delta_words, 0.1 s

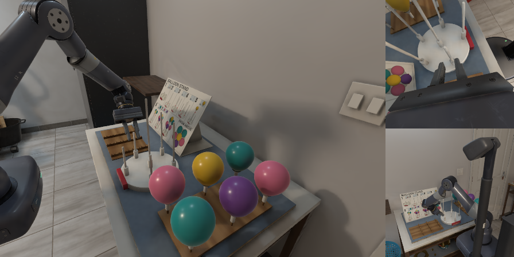R -226 381 666, 35 72 -60, -86 0 -51, 26. Base. Camera 1340, 2 45 90, 100 -5 0

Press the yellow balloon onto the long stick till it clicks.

R right 17 up 38 away 13 tipaway 1 cw 3 tipleft 1 open 40 B500500500
